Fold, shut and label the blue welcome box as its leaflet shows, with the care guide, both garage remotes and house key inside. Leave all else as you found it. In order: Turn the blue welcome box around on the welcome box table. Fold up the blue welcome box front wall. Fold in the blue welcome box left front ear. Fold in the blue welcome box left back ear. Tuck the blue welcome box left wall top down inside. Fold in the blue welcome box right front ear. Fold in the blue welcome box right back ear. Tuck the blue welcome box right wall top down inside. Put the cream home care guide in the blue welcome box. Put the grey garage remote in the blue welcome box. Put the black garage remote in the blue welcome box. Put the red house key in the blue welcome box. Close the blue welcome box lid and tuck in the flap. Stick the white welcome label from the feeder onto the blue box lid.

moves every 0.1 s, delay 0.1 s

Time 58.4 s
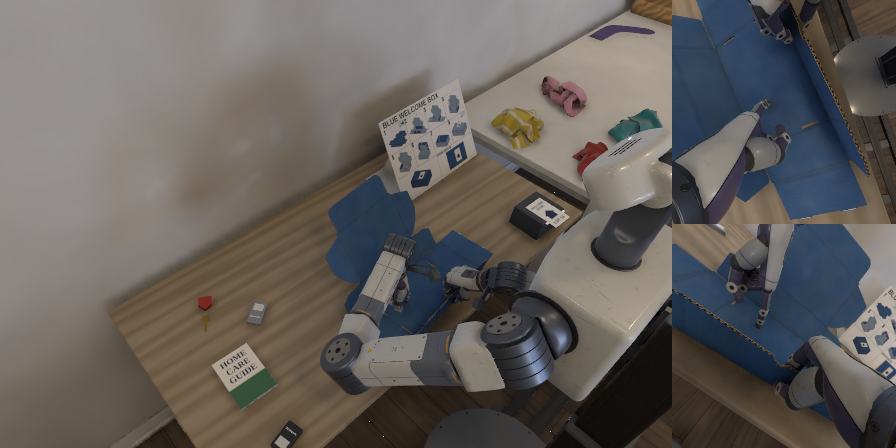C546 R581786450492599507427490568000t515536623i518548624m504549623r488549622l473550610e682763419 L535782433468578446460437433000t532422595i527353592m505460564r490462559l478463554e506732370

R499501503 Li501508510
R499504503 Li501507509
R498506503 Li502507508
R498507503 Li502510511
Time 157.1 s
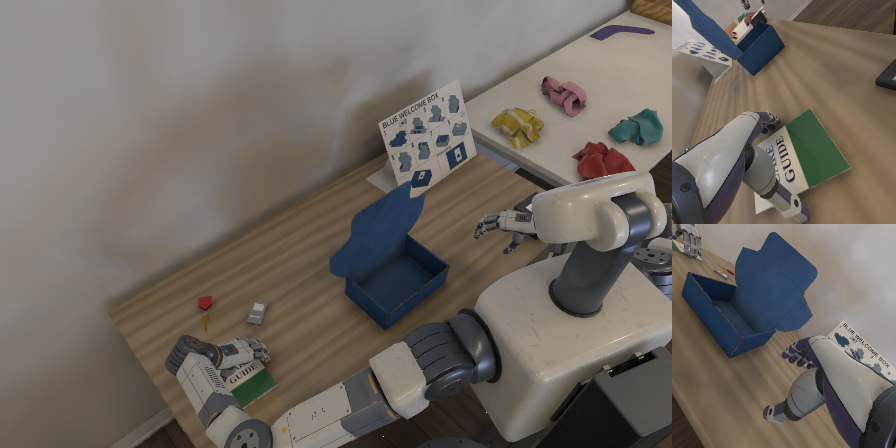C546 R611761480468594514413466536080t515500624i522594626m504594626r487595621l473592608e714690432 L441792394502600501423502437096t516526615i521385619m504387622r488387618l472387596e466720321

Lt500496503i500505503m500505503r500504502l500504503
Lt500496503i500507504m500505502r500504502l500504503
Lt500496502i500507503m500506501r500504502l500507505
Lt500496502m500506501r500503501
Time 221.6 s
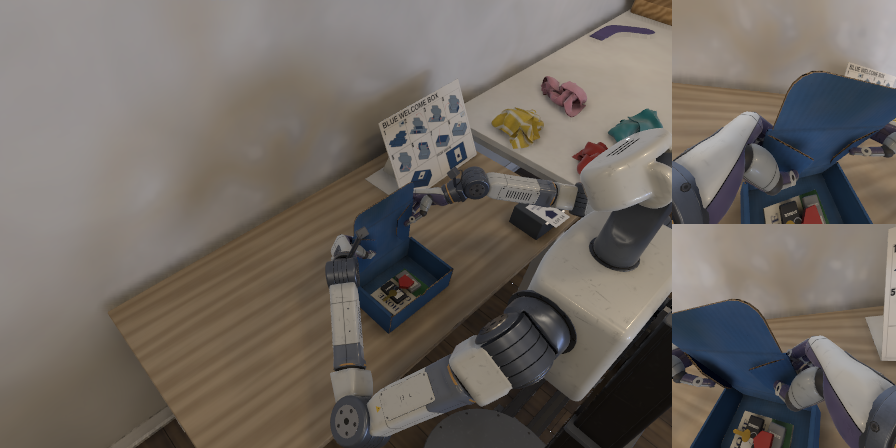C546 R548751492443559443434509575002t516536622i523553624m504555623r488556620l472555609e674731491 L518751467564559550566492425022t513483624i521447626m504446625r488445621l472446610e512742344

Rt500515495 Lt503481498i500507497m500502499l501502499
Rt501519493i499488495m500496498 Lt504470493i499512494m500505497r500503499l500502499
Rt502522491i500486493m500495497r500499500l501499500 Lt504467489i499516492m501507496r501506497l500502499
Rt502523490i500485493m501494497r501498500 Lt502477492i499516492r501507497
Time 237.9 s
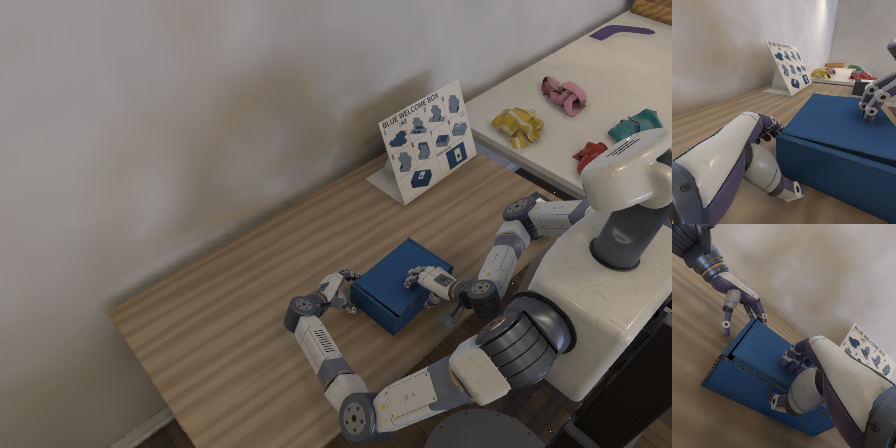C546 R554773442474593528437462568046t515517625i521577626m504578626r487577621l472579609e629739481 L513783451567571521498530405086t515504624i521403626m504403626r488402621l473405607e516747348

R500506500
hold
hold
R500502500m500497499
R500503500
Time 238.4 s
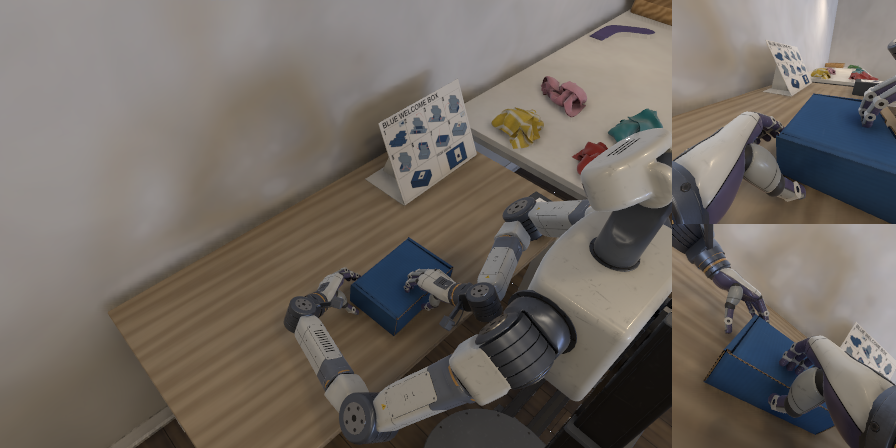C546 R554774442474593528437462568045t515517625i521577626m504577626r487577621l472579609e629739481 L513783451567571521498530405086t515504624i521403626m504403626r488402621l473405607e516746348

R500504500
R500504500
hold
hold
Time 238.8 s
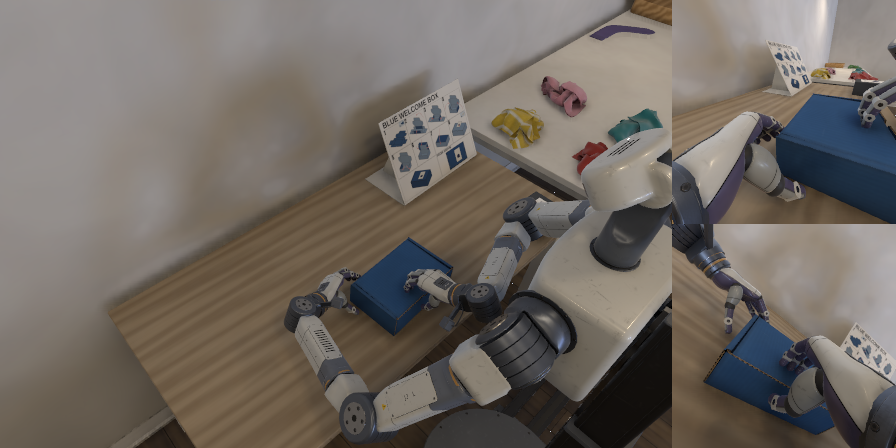C546 R554775442473592528437461568045t515517625i521577626m504577625r487577621l472579609e629739481 L513783451567571521498530405086t515504624i521403626m504403626r488402621l473405607e516746348

R505483504500499499500t500510500i500489500m500489501r500490500l500494500 L491489495500498500500t500488500i500510500m500511500r500513500l500513502
R512464510500499500500t501508499i500496499m500499500r500495500l500495500e504486515 L483475489500496500500
R524463519502499503500t502520496i500490498m500497499r500494500l500494500e518481524 L483460486500496502500t500488500i500510500m500511500r500512500l500510501
R537478526505498505500t503530490i499485496m500493498r500496500l500494500e536481528 L490454486501497504500t500489500i500510500m500512500r500512500l500512500
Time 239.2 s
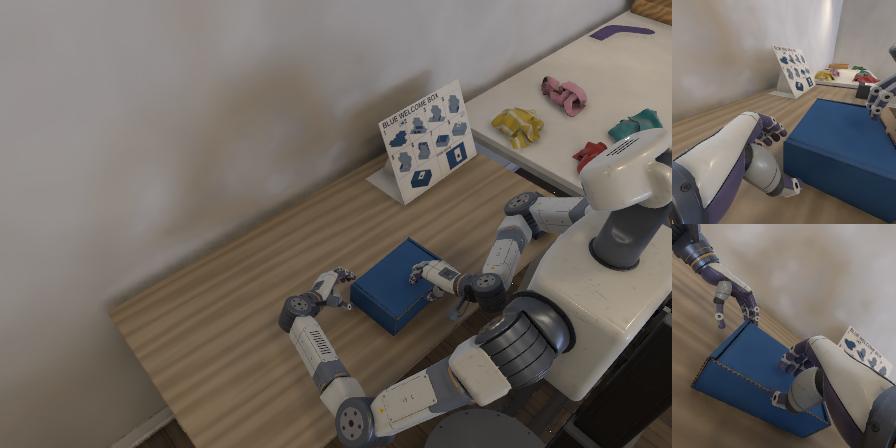C546 R559764446472592529437460566030t516527624i521570625m504573625r487571621l472574609e632734487 L508774447566572523502530404065t515493624i521413626m504413626r488415621l473418609e513743342

R544490532506498506500t499500501i500497501m500496501e551481528 L496461485502496509500t500489500i500510500m500512500r500512500l500512500
R545496534506498507500m500497501e560478526 L502475483503494514500t500490500i500510500m500513500r500512500l500512500
R546500534506498507500t499490504i500503502e566475521 L503486482504492517500t500490500i500512500m500513500r500512500l500507500
R545500533507498507500t500493501i500502500m500499500e568472515 L504491482504492517500t500490500i500513500m500513500r500511500l500505500
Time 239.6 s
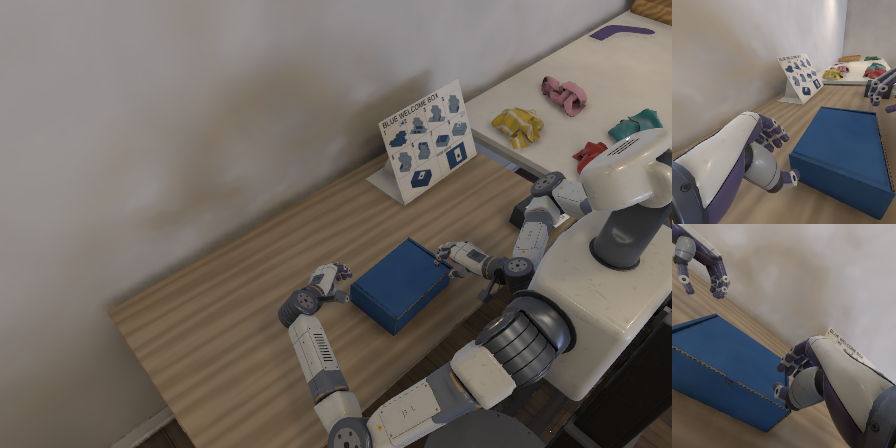C546 R578761460462586536439448560022t515530624i521566625m504568625r487567621l472569609e656725497 L506762441549581531504534406038t515480625i521426626m504429626r488430622l473431609e511738328

R545499533507498507500e571467510 L504494482504492517500t500490500m500506500r500505500l500504500
R545499534506497507500e572462501 L504496483504492517500t500496500i500507499m500504499r500504500
R545500534505497506500 L504497483504492517500t500496500
R545500535505498506500e576460483 L505497483504492517500t500498499i500503499m500502499
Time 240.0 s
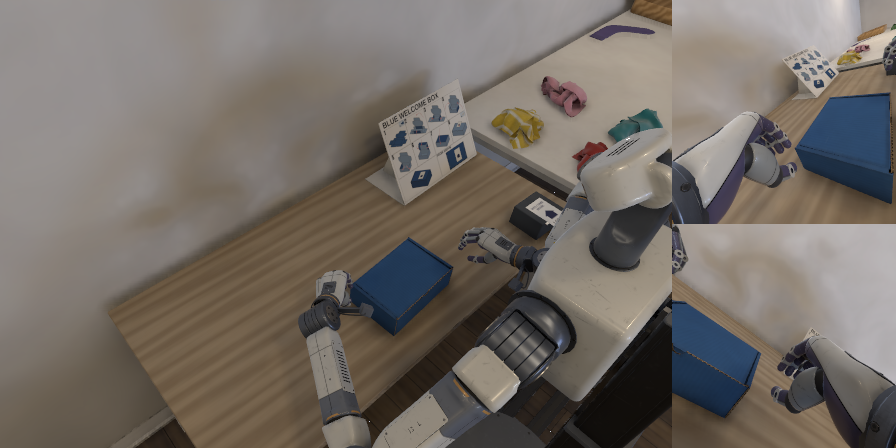C546 R596760474453578541443437553025t515527624i521567625m504567625r487567621l472569609e687710498 L507760434523588540506540409021t515472625i521437625m504437625r488437622l473435609e513731313

R544500534504498505500 L505496483504492517500t501493498i499504499m500503499
R545500535504498504500 L505497484504493516500t500497499i499500500m500501500
R545500535504498504500 L503498489503495512500t501494499i500502500m500501500
R544500535503498504500 L501499494501497507500t501490498i500504499m500502500
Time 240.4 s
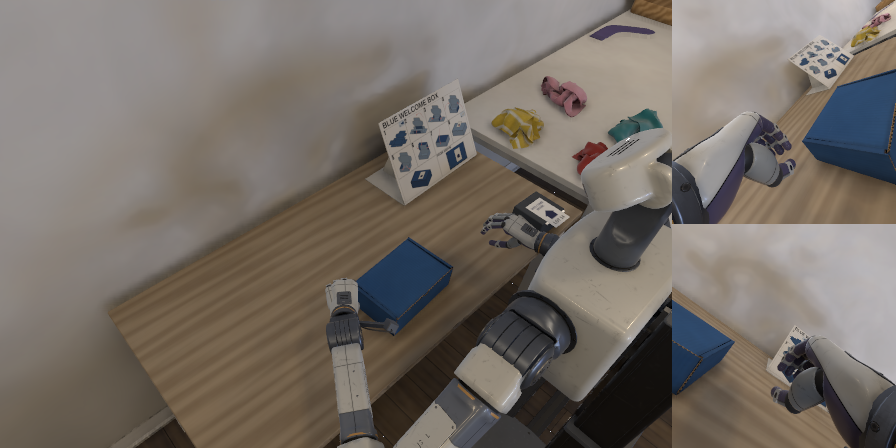C546 R614760489446572544446430547025t515527624i521567625m504567625r487567621l472569609e712693487 L508759428500588547505547412014t515467623i521438625m504438625r488437622l473435609e518729303

R543499535503498503500 Lt500503501i500498500m500499500
R543499536503498503500 Lt499505502i500498501
R544499536503497503500 Lt499507502
R544499536503497503500
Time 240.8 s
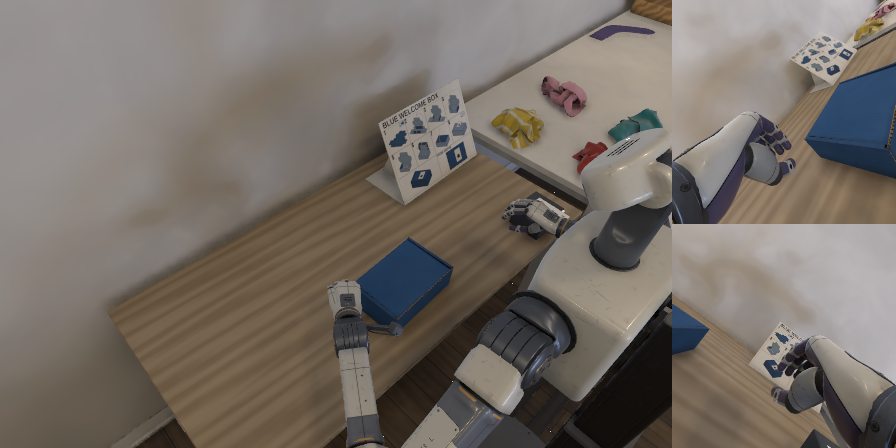C546 R633760504442567545447426542025t515527624i521567625m504567625r487567621l472569609e724681476 L508759427497588547505547412016t515468624i521438625m504438625r488437622l473435609e519730302

R543499535502498502500e512487483
R540499533502498502500e509493486
R526499521e504497493
hold
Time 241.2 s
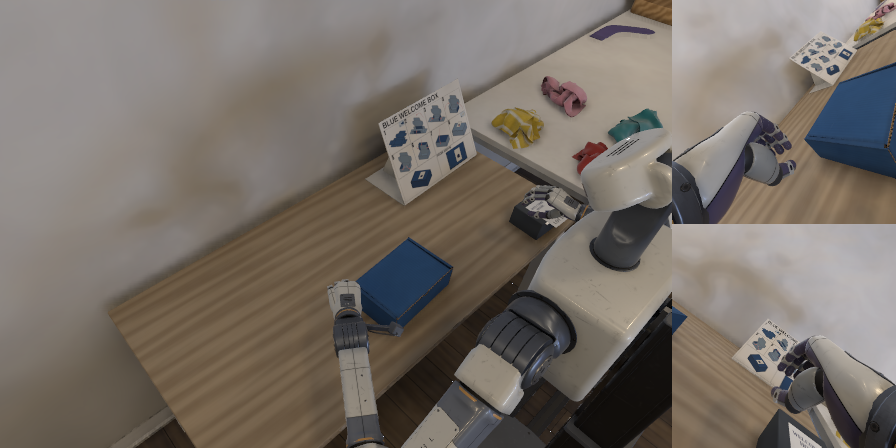C546 R648759516439565545448424538025t515527624i521567625m504567625r487567621l472569609e727677471 L508759427497588547505547412016t515469624i521438626m504438625r488437622l473435609e519730302

hold
hold
hold
hold
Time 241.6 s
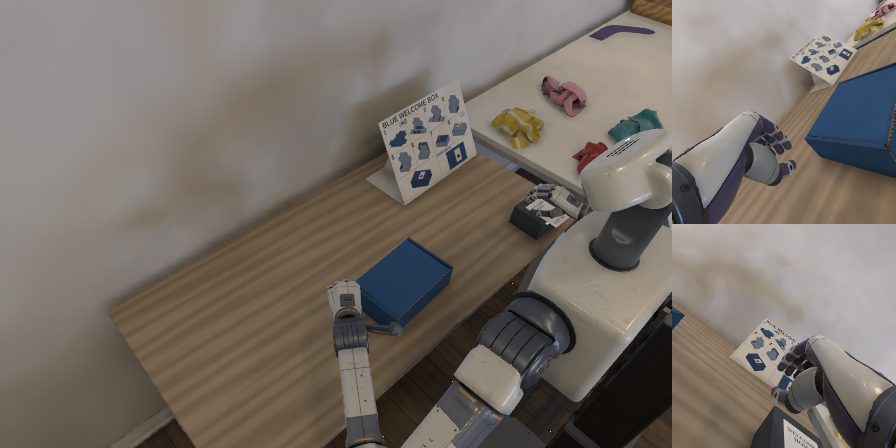C546 R648759516439564545448424538025t515527624i521567625m504567625r487567621l472569609e727677470 L508759427497588547505547412016t515469624i521438626m504438625r488437622l473435609e519730302

L501500501
hold
hold
hold
B500500495
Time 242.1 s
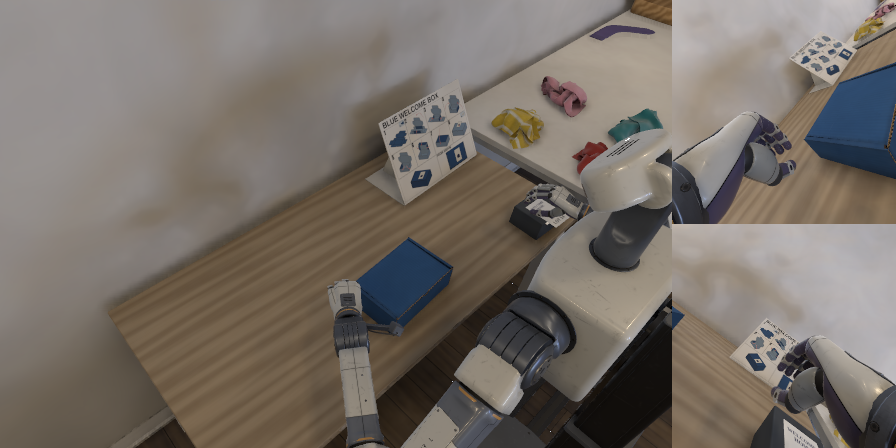C546 R648759516439565545448424538025t515527624i521567625m504567625r487567621l472569609e727677470 L508759427497588546505547412016t515469624i521438626m504438625r488437622l473435609e519730302

B500500482
B500500464
R501500500 L501500500 B500500448
B500500442
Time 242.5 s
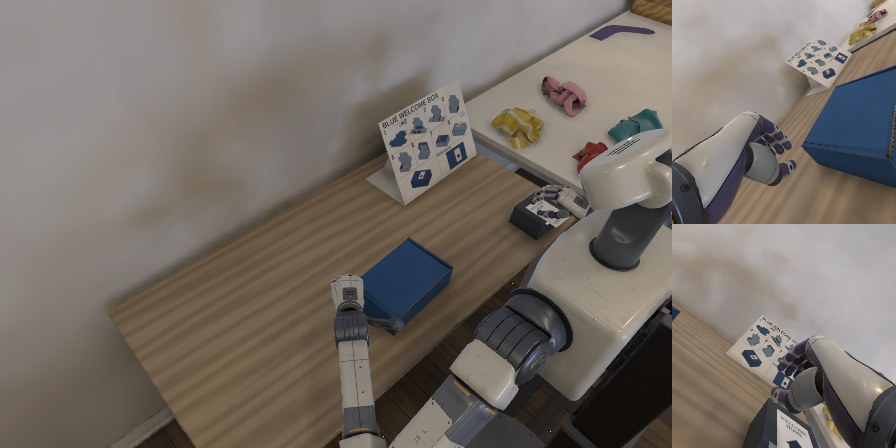C546 R659759514442565550451424542025t515527624i521567625m504567625r487567621l472569609e736677460 L512759436501588547498547412016t515469624i521438626m504438625r488437622l473435609e513730313

B500500442
B500500452
B500500466
B500500484
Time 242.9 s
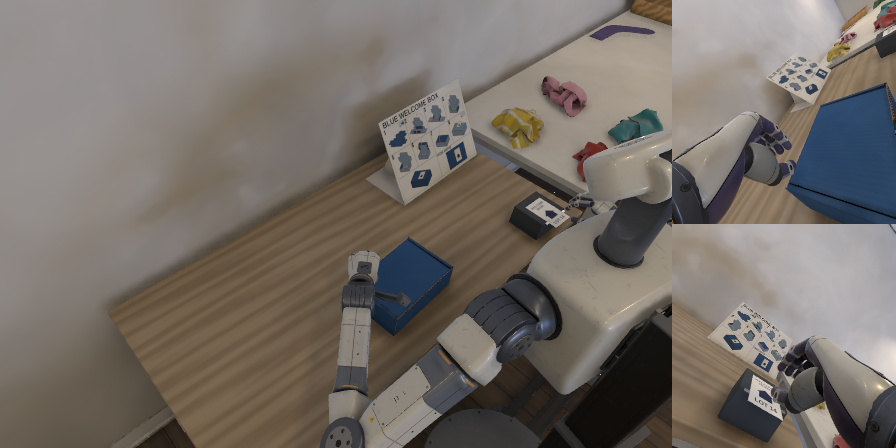C546 R681759507451564559458424549025t515527624i521567625m504567625r487567621l472569609e748677442 L524759454508589546484546413016t515469624i521438626m504437625r488437622l473435609e505730330

hold
hold
hold
hold
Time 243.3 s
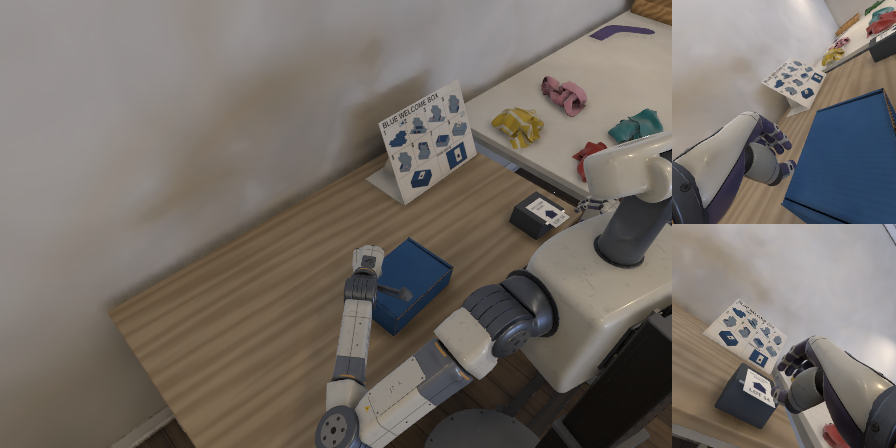C546 R683759506452564559459424550025t515527624i521567625m504567625r487567621l472569609e748677442 L525759455509588546483547413016t515469624i521438626m504437625r488437622l473435609e505730331

hold
R503515499506500505500
R505530499511501509500
R502537503511501509500
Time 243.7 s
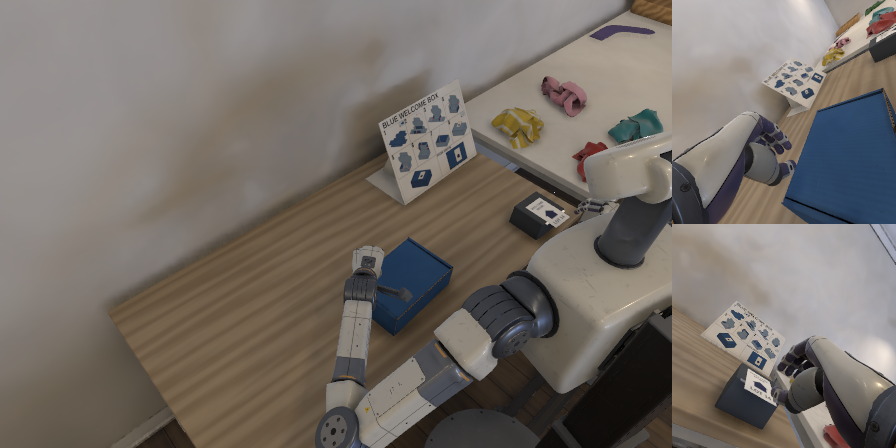C546 R684764506448556564464417544025t515527624i521567625m504567625r487567621l472569609e745683450 L525759455509588546483547413016t515469624i521438626m504437625r488437622l473435609e505730331

R497534508509500507500e475544538
R491523512506500504500e482532523
R487512515
R487503516
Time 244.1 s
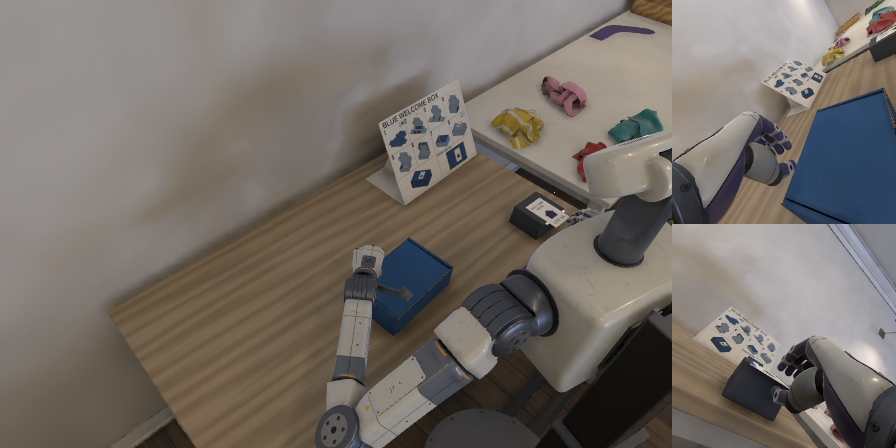C546 R681774511445547569470412536025t515527624i521567625m504567625r487567621l472569609e737697461 L525759455509589546483547413016t515469624i521438626m504437625r488437622l473435609e505730331

R489501513
R491501511
R493500509
R496500505
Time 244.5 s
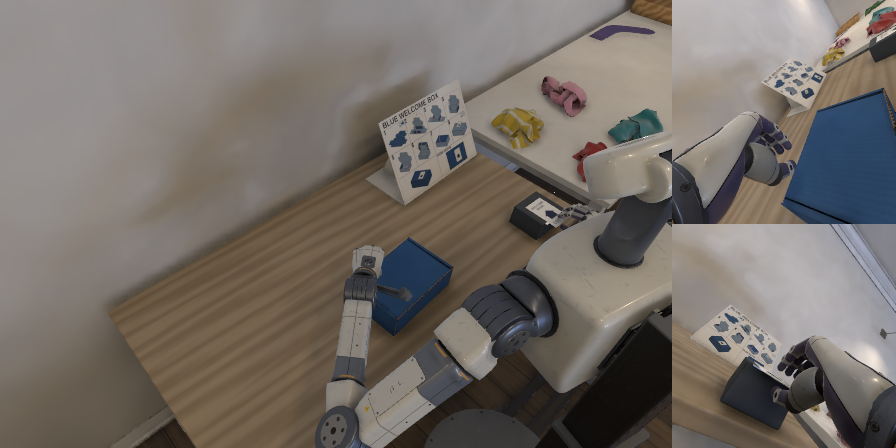C546 R677774516445547569470412536025t515527624i521567625m504567625r487567621l472569609e736698463 L525759455509588546483547413016t515469624i521438626m504437625r488437622l473435609e505730331

hold
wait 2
Rt500504500i500496500m500495500r500496500l500495500
hold
Ri500496500m500495500r500495500l500495500
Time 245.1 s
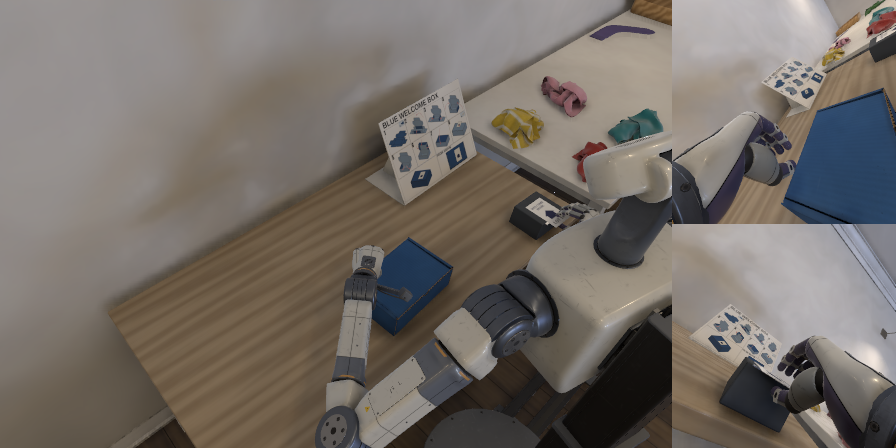C546 R677774516445547569470412536024t515527624i521566625m504566625r487566621l472568609e736698463 L525759455509588546483547413016t515469624i521438626m504437625r488437622l473435609e505730331

Rt500503500i500496500m500495500r500495500l500495500
Rt500503500i500496500m500495500r500495500l500495500
Ri500496500m500495500r500495500l500495500
Rt500503500i500496500m500495500r500495500l500495500
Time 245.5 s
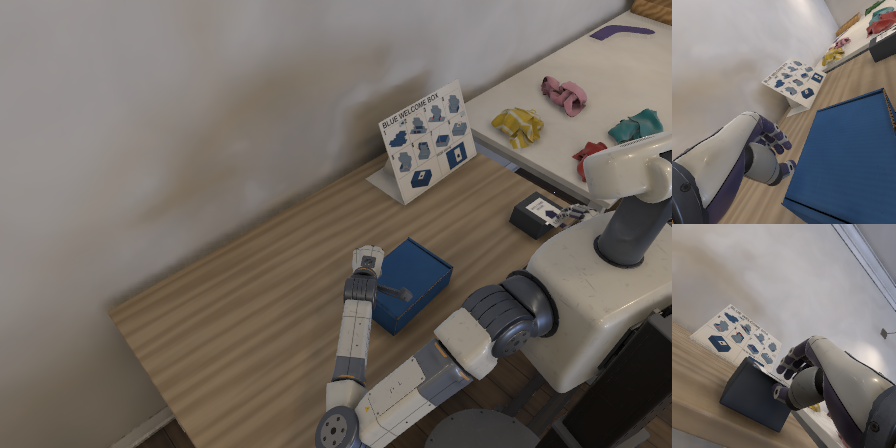C546 R677774516445547569470412536012t516532624i521560625m504558625r487559621l472560609e736698463 L525759455509588546483547413016t515469624i521438626m504437625r488437622l473435609e505730331

Rt499503500i500496500m500495500r500495500l501495500
Rt499503500i500495500m500495500r500495500l501495500
Rt500504500i500495500m500496500r500496500
Rt500504500i500495500l500498500
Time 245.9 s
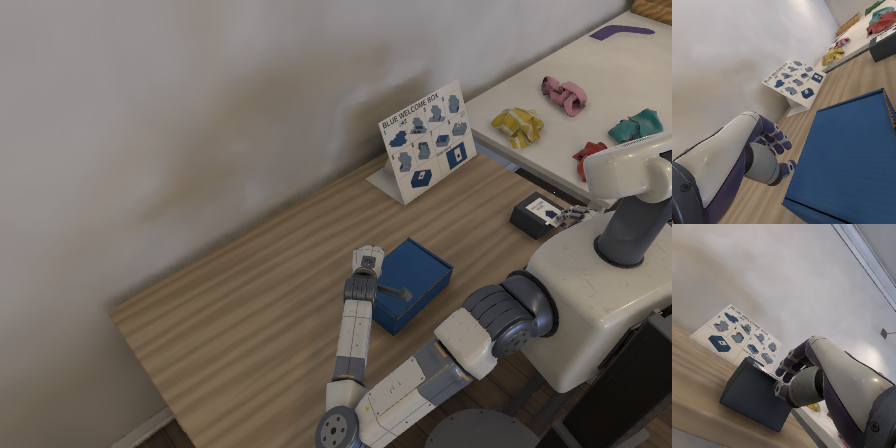C546 R677774516445547569470412536003t515535624i521555625m504553626r487553622l473554609e736698463 L525759455509588546483547413016t515469624i521438626m504437625r488437622l473435609e505730331

Rt500502500i500496500m500499500
Rt501505499i500498499m501497499r500495500l500496500
Rt501511496i500495498m501495498
Rt502517493i499493496m501494497
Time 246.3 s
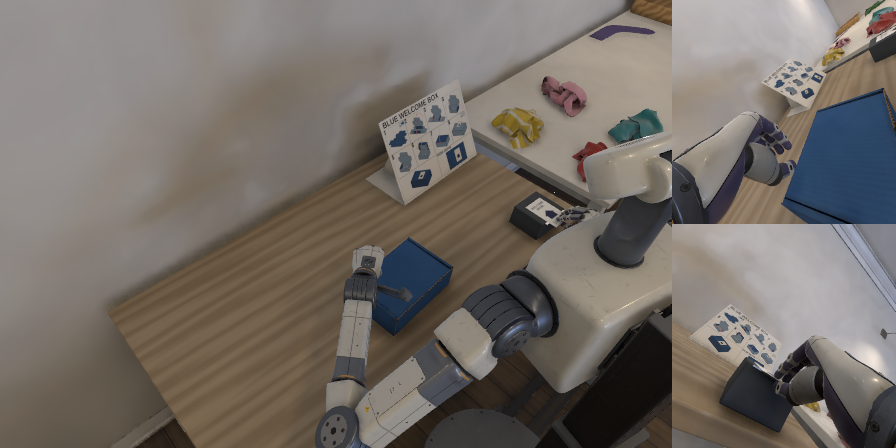C546 R677774516445547569470412536000t515537624i521552625m504552626r487550622l472551609e736698463 L525759455509588546483547413016t515469624i521438626m504437625r488437622l473435609e505730331

Rr501497499
Rt502516494i499492497m500493497r501496498
Rr501495498
R500501500499500501500t501515495
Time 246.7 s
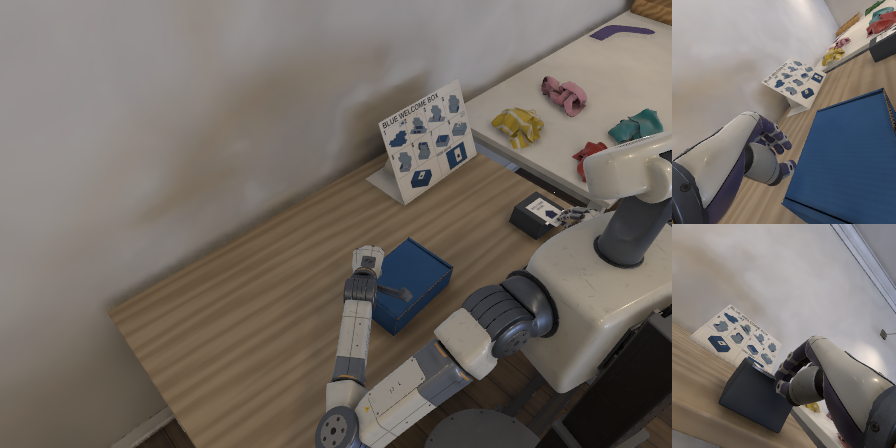C546 R677774516445547569470412536000t515538624i521551625m504551626r487549622l473549609e736698463 L525759455509588546483547413016t515469624i521438626m504437625r488437622l473435609e505730331

Ri500493497
hold
R500501500
R500495500
R500488500
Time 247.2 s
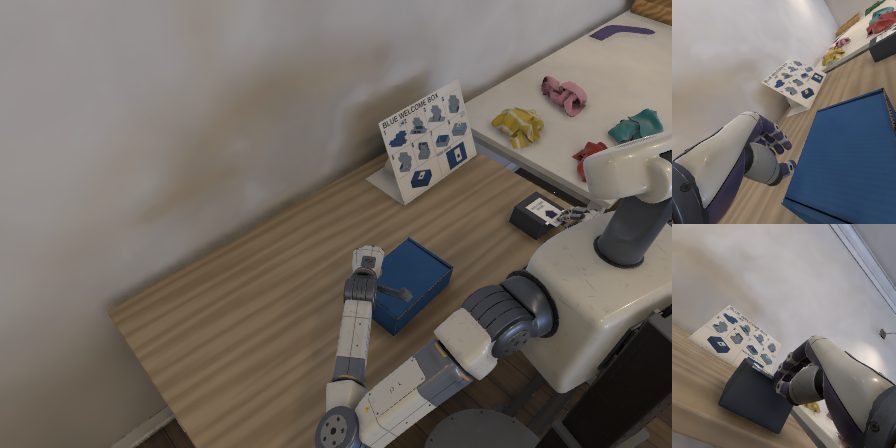C546 R677774516445546569471411536000t515538624i521550625m504551626r487549622l473549609e736697463 L525759455509588546483547413016t515469624i521438626m504437625r488437622l473435609e505730331

R501478498
R502469496
R502462495
R498461494
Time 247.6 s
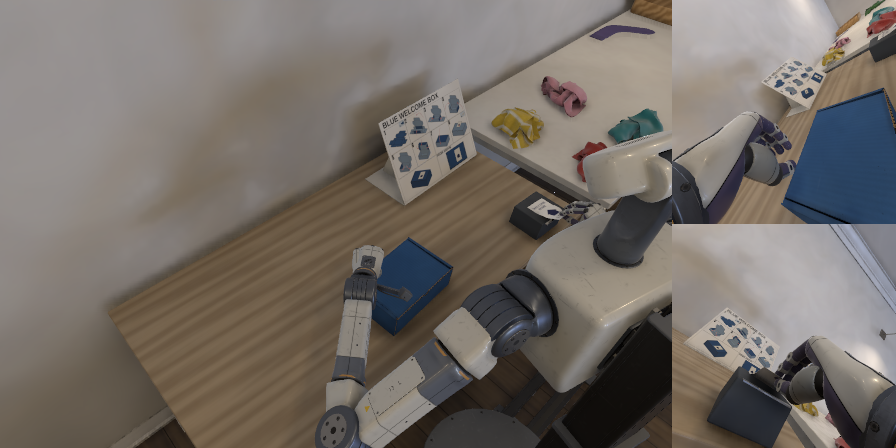C546 R677763515445547569471412537000t515540624i521551625m504550626r488545621l473549609e742688456 L525759455509588546483547413016t515469624i521438626m504437625r488437622l473435609e505730331

R487465491
R474470486500499500500
R461480482
R454490480500498500500
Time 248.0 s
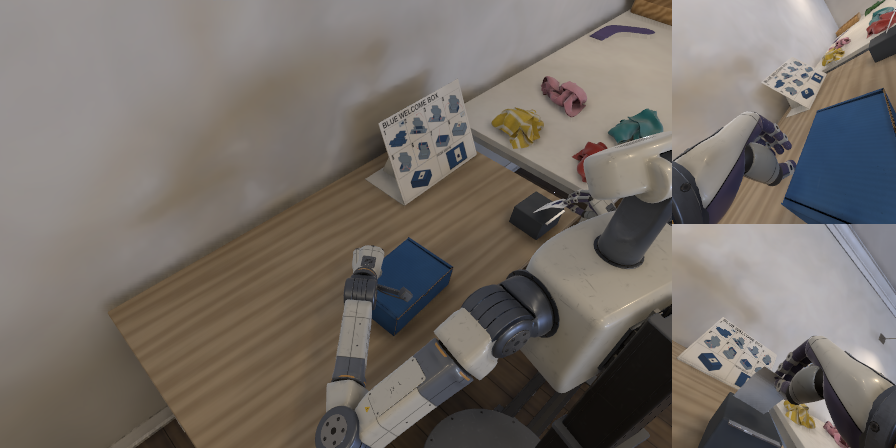C546 R670749510445547569470412537000t515540624i521551625m504550626r488544621l473549609e745682450 L525759455509588546483547413016t515469624i521438626m504437625r488437622l473435609e505730331

R449496479
R450497479
R449497479500498500500
R449498479
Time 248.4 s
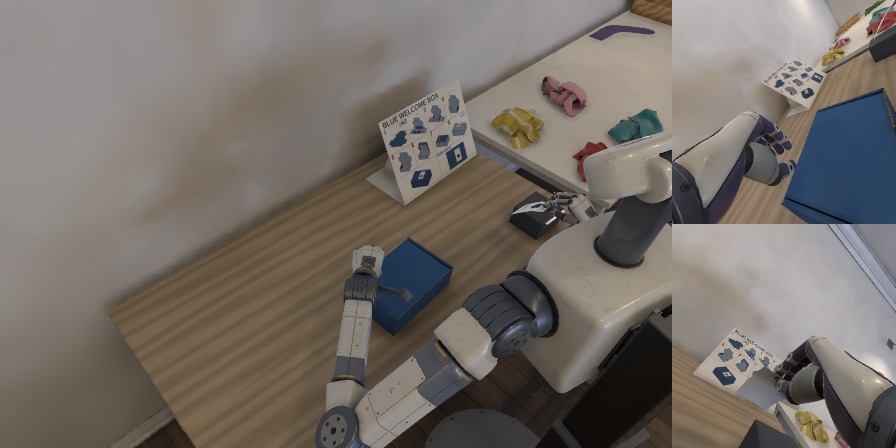C546 R649747502444547568470412536000t515540624i521551625m504550626r488544621l473549609e741690458 L525759455509589546483547413016t515469624i521438626m504437625r488437622l473435609e505730331

R449498479e477528529
R449497478500498501500e470530531
R449498479
R450500479
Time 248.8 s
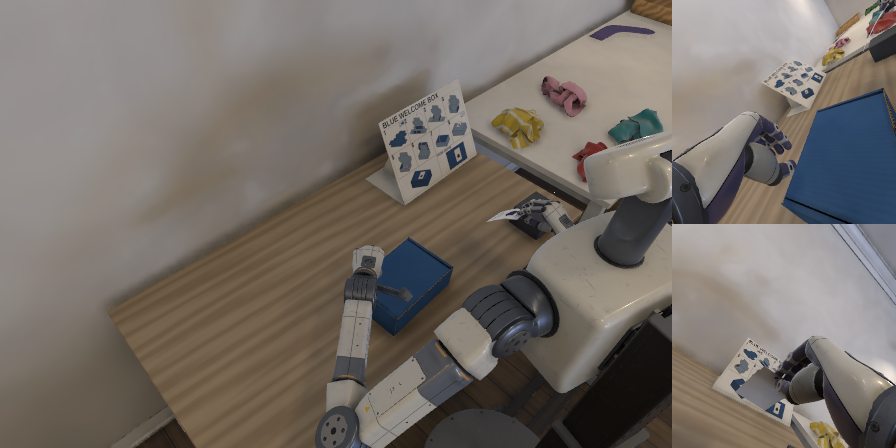C546 R627746493442547566469412536000t515540624i521551625m504550626r488544621l473549609e729703470 L525759455509589546483547413016t515469624i521438626m504437625r488437622l473435609e505730331

R449500478500499500500
R450500478500498500500m501493496e454536521
R449501478e450535519
R449501479500498500500e447534514
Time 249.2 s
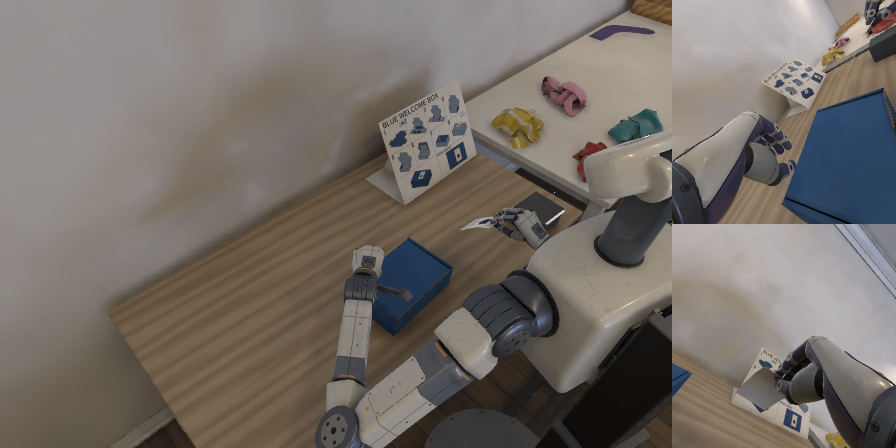C546 R606746484441547565469412535000t515540624i521551625m504550626r488544621l473549609e710718479 L525759455509589546483547413016t515469624i521438626m504437625r488437622l473435609e505730331

R449502479e446533509
R449503478e445531505
R450503478500499500500e446528499
R449503478500498500500e446524496
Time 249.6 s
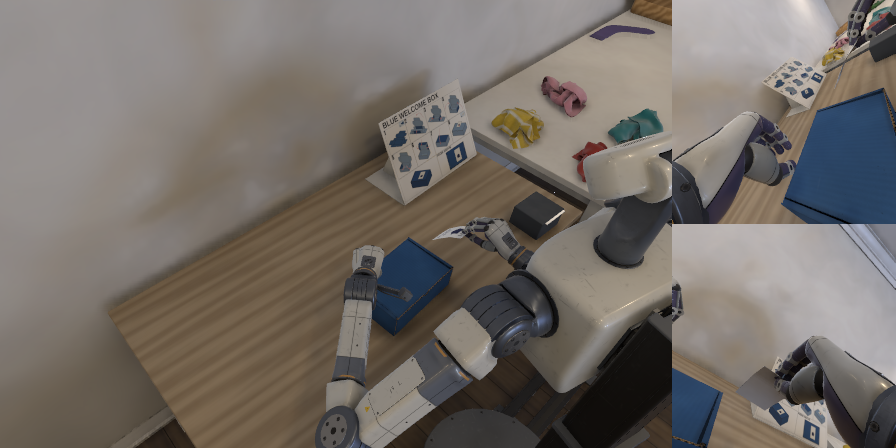C546 R585747475440547564468412535000t515540624i522551625m505550625r488544621l473549609e687732481 L525759455509589546483547413016t515469624i521438626m504437625r488437622l473435609e505730331

R449503479500498500500e447521493
R450503479e448518490
R450502478500498500500e448516487
R453502479e453512486
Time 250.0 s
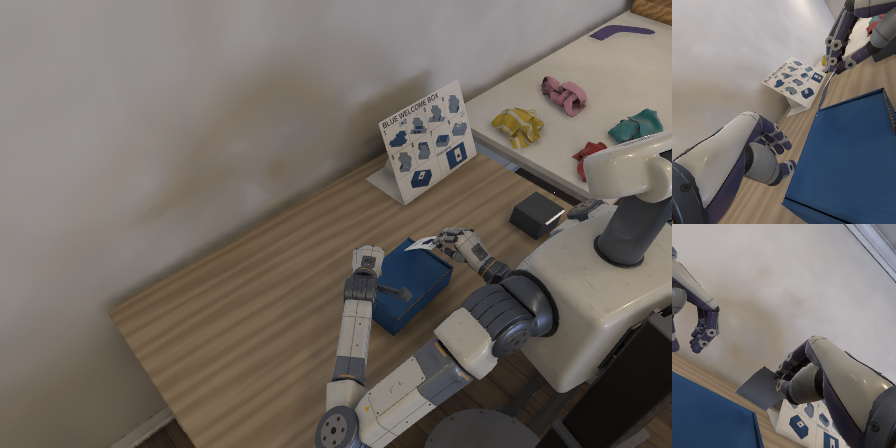C546 R563749466439547563468412534000t515540624i522551625m505550625r488544621l473549609e664740477 L525759455509589546483546413016t515469624i521438626m504437625r488437622l473435609e505730331

R471501487
R489500495
hold
hold
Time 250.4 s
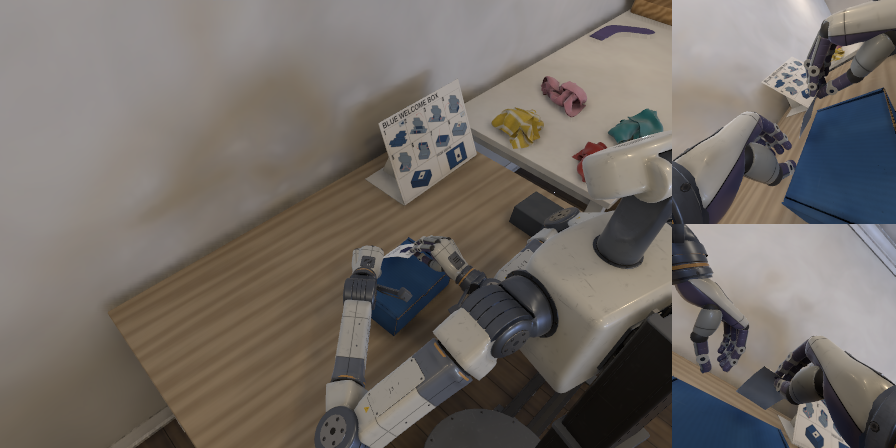C546 R553749461438547563467412533000t515540624i522551625m505550625r488544621l473549609e657741475 L525759455509588546483547413016t515469624i521438626m504437625r488437622l473435609e505730331

hold
hold
R500510498503498497500 L506503505
R501519497504497495500 L513505509
